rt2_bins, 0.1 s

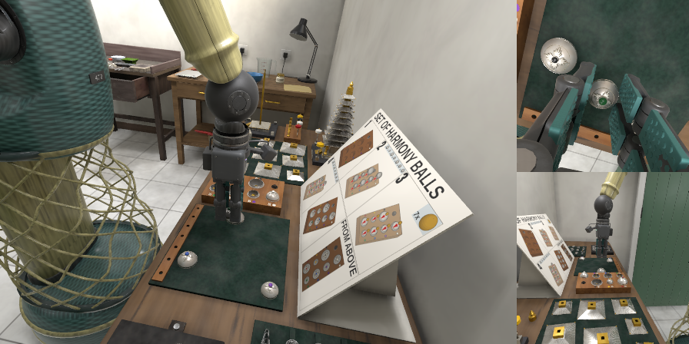R 633 -285 86, 1 -1 -100, 4 -100 1, 26. Camera 705 -696 429, -4 86 -52, 99 10 8

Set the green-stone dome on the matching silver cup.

0 120 145 127 128 129 126 209
